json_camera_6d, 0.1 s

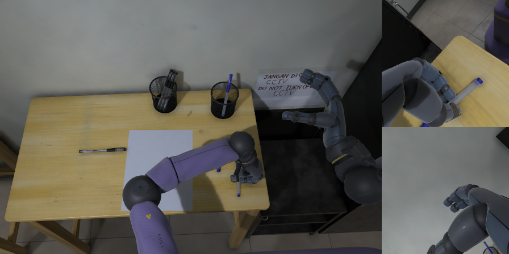R 211 -60 666, -87 -46 18, 49 -78 38, 83, tips 17 -11 104, 26 92 107, 7 92 107. L 160 161 1067, -36 44 82, -93 -23 -29, 3, tips 20 -20 106, 26 -38 99, 7 -38 99. Camera 1012, -1 -50 -87
{"right": {"position": [0.211, -0.060, 0.666], "rotation": [0.035, -0.420, -0.907, 0.493, -0.783, 0.381], "gripper": 0.083, "thumb": [0.017, -0.011, 0.104], "index": [0.026, 0.092, 0.107], "middle": [0.007, 0.092, 0.107]}, "left": {"position": [0.160, 0.161, 1.067], "rotation": [-0.060, 0.869, -0.491, -0.930, -0.227, -0.288], "gripper": 0.003, "thumb": [0.020, -0.020, 0.106], "index": [0.026, -0.038, 0.099], "middle": [0.007, -0.038, 0.099]}}

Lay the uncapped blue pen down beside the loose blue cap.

{"right": {"position": [0.211, -0.060, 0.666], "rotation": [0.035, -0.419, -0.907, 0.493, -0.783, 0.380], "gripper": 0.083, "thumb": [0.017, -0.011, 0.104], "index": [0.026, 0.092, 0.107], "middle": [0.007, 0.092, 0.107]}, "left": {"position": [0.161, 0.161, 1.067], "rotation": [-0.060, 0.869, -0.491, -0.930, -0.227, -0.288], "gripper": 0.000, "thumb": [0.019, -0.020, 0.105], "index": [0.026, -0.038, 0.099], "middle": [0.007, -0.035, 0.097]}}
